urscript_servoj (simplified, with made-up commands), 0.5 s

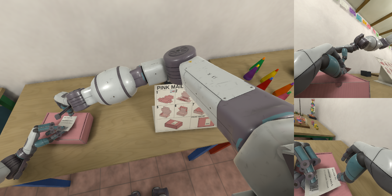R joints 81 3 -106 91 20 -43 87, 549 379 905, 4 32 -95, 75 62 24, 52, tips 22 22 153, 29 94 155, 6 94 154. L joints 10 73 -54 89 35 67 53, 436 389 894, 35 -89 -30, -63 2 -77, 0, tips 21 -48 153, 25 -65 154, 8 -54 85. Torso joints 561. Base. Head -9 54. Camera 110 -14 1532, 58 -9 -81, -16 -99 0
right: servoj([1.4073, 0.0461, -1.8578, 1.5941, 0.3529, -0.7440, 1.5100])
right: rq_move(144)
right: set_thumb([0.022, 0.022, 0.153])
right: set_index([0.029, 0.094, 0.155])
right: set_middle([0.006, 0.094, 0.154])
left: servoj([0.1688, 1.2770, -0.9440, 1.5579, 0.6173, 1.1781, 0.9297])
left: rq_move(255)
left: set_thumb([0.021, -0.048, 0.153])
left: set_index([0.025, -0.065, 0.154])
left: set_middle([0.008, -0.054, 0.085])
set_torso([0.561])
set_base([0.000, 0.000, 0.0000])
set_head([-0.1629, 0.9466])

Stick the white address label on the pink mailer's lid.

right: servoj([1.3631, -0.0082, -1.8653, 1.5045, 0.3223, -0.7199, 1.5108])
right: rq_move(143)
right: set_thumb([0.022, 0.021, 0.153])
left: servoj([0.1712, 1.2755, -0.9437, 1.5531, 0.6157, 1.1806, 0.9342])
left: set_thumb([0.022, -0.052, 0.152])
left: set_index([0.026, -0.062, 0.154])
left: set_middle([0.008, -0.054, 0.084])
